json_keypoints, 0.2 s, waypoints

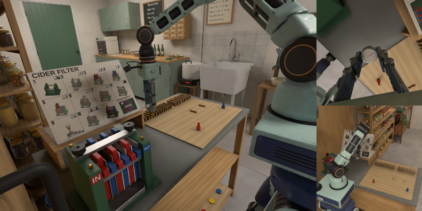R 522 91 209, 0 -1 -100, 93 -38 1, 38. Base. Camera 23 571 486, 63 -67 -38, -74 -67 -4
{"arm": {"points": [522.0, 92.0, 328.8, 495.5, 101.7, 208.6, 549.5, 79.9, 209.0]}, "base": [0.0, 0.0, 0.000]}

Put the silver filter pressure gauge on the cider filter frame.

{"arm": {"points": [520.4, 140.4, 352.8, 510.2, 140.5, 232.9, 530.2, 139.1, 232.8]}, "base": [0.0, -0.2, 0.000]}
